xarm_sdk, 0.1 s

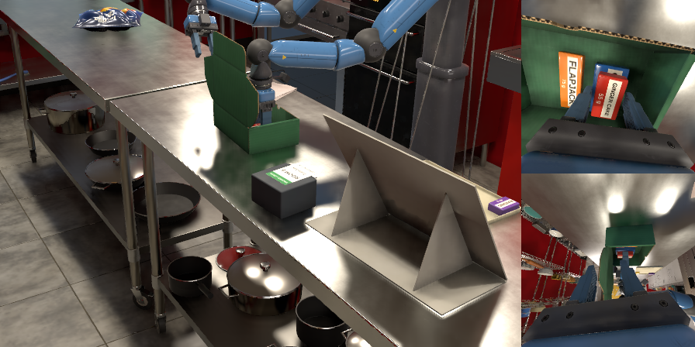R 633 -273 1166, 18 70 -69, -98 9 -17, 43. L 614 24 1017, -1 0 -100, 9 100 0, 56. Base. Camera 1586 1641 1801, -46 -77 -44, -86 52 0
right.set_servo_cartesian([633.4, -272.7, 1166.4, -166.3, 44.5, -85.4])
right.set_gripper_position(390)
left.set_servo_cartesian([613.6, 24.4, 1017.3, -179.7, -0.3, 174.9])
left.set_gripper_position(506)
base.move(0.0, 0.0, 0.0)

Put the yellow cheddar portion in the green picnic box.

right.set_servo_cartesian([633.4, -272.5, 1166.4, -166.3, 44.5, -85.4])
left.set_servo_cartesian([614.0, 25.4, 1059.4, -179.7, -0.3, 174.9])
base.move(-0.1, 0.0, 0.0)
